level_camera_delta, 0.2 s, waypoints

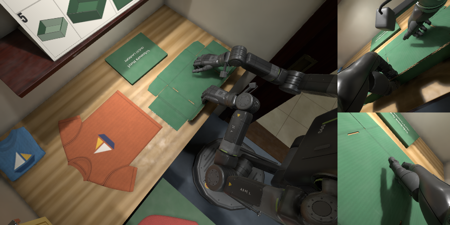R 242 851 562, -2 100 1, -89 -2 46, 0, tips 64 96 79, 23 81 105, 5 84 115, -14 78 106, -31 69 91. L 241 799 384, -15 98 12, 75 19 -63, 0, tips 15 -37 124, 22 -49 125, 4 -50 125, -13 -50 122, -28 -49 109. Base. Camera 857, 6 93 36, 100 -6 0

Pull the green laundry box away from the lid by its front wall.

R498492503499500498500t500500500i500500500m500505502r500501500l500501500 L499501501500500500500t502479492i498511496m500504497r501503498l500500501 B500500500
